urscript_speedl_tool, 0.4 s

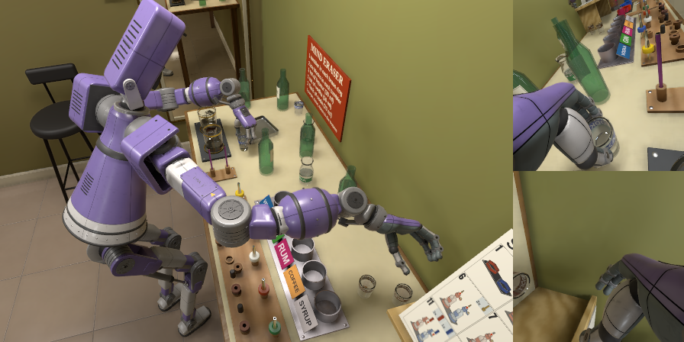R 362 755 455, 36 50 -79, 91 -1 42, 64, tips 15 7 124, 21 87 125, 4 86 125, -13 87 121. L -91 889 1124, -11 98 -14, -72 2 69, 33, tips 15 -21 125, 24 -70 125, 6 -69 125, -10 -40 60. Base. Camera 956, -3 69 73, 100 4 0

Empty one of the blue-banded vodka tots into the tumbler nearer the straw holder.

speedl(in_tool([0.000, 0.001, 0.001, 0.00, 0.00, 0.00]), a=5) # right
rq_move(83) # right
set_thumb([0.000, 0.000, 0.000]) # right
set_index([0.000, 0.000, 0.000]) # right
set_middle([0.000, 0.000, 0.000]) # right
set_ring([0.000, 0.000, 0.000]) # right
speedl(in_tool([0.048, 0.103, -0.164, 0.26, -0.58, 0.03]), a=5) # left
rq_move(205) # left
set_thumb([0.000, 0.000, 0.000]) # left
set_index([0.000, 0.000, 0.000]) # left
set_middle([0.000, 0.000, 0.000]) # left
set_ring([0.000, -0.002, -0.004]) # left
set_base([0.000, 0.000, 0.000])
